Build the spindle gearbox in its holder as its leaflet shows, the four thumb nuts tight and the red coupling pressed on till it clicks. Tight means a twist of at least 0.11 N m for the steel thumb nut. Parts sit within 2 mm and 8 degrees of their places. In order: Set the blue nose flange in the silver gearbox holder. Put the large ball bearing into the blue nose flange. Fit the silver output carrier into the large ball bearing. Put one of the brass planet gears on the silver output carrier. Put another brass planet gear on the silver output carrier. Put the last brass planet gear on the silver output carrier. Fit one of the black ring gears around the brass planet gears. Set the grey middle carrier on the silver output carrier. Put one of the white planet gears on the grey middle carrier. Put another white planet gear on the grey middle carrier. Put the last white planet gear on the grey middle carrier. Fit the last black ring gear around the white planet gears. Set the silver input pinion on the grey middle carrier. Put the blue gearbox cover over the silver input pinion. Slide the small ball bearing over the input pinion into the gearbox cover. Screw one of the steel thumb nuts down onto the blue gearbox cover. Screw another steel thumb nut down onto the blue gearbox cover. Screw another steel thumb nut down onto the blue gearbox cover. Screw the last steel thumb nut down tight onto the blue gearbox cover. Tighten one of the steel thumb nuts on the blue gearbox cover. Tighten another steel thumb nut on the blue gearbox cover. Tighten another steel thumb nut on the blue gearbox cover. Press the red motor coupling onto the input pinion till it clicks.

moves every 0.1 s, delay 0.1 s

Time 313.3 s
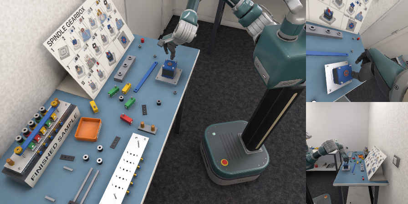C552 R520696474506600502462500592016t515525624i516568625m506543574r490540566l479539559e560626524

R507500510501554496500t500504500i500497500m500500499r500500499l500500499e491507490
R508501510500554496500t500504500i500497500m500500497r500500497l500500498e494509497
R508502510500553497500t500499500i499502500m500500501r500500501l500500501
R508503510500553498500i499504501
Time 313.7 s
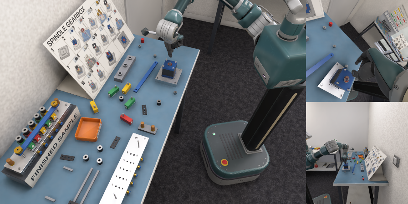C552 R523697478510599495534501594009t515529624i516564625m506543571r490541563l479539557e557628519

R508504509499553498500r500500502l500500502
R509507509498553498500r500500501e506510524
R509510509498552498500e511509529
R509512509498549499500e513516535
